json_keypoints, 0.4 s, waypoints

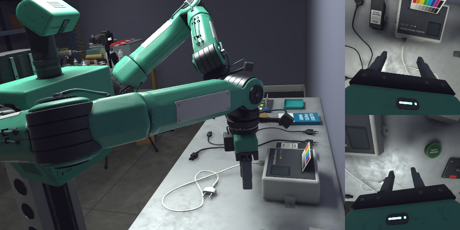R 632 18 105, -1 0 -100, 40 -92 0, 44. L 552 219 159, 35 9 -93, 16 -99 -4, 80. Camera 852 -615 498, -51 80 -31, 86 50 -12
{"right": {"points": [632.6, 18.2, 225.5, 619.1, 47.4, 105.6, 644.8, -11.1, 105.4]}, "left": {"points": [510.4, 208.4, 271.3, 560.2, 170.1, 157.4, 543.7, 268.8, 161.0]}}

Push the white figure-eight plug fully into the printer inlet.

{"done": true}
